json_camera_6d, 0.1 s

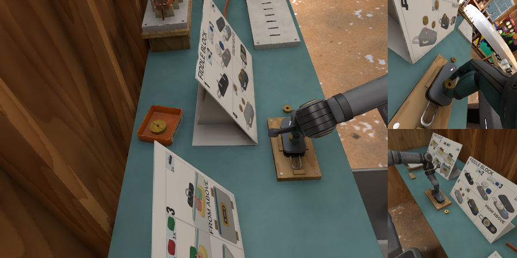R 267 18 812, 11 64 76, 18 -76 62, 13, tips 12 21 105, 13 55 105, 6 38 53. Base. Camera 724, -12 -64 -76
{"arm": {"position": [0.267, 0.018, 0.812], "rotation": [-0.978, -0.069, 0.196, 0.178, -0.764, 0.621], "gripper": 0.013, "thumb": [0.012, 0.021, 0.105], "index": [0.013, 0.055, 0.105], "middle": [0.006, 0.038, 0.053]}, "base": [0.000, 0.000, 0.000]}

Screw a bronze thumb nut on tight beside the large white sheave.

{"arm": {"position": [0.268, 0.021, 0.813], "rotation": [-0.682, -0.501, 0.533, 0.722, -0.577, 0.382], "gripper": 0.000, "thumb": [0.015, 0.035, 0.101], "index": [0.014, 0.047, 0.102], "middle": [0.006, 0.038, 0.053]}, "base": [0.000, 0.000, 0.000]}
